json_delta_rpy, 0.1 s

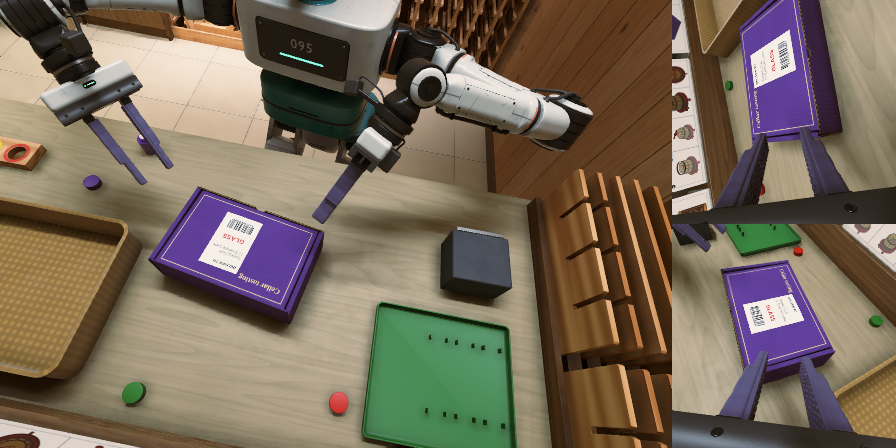R 506 -139 1035, 29 60 -74, 90 -44 0, 40. L 463 168 1018, 60 -34 -72, -77 1 -64, 40. Base. Camera 770 248 1555, -47 -9 -88, -32 94 8

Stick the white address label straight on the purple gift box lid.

{"done": true}
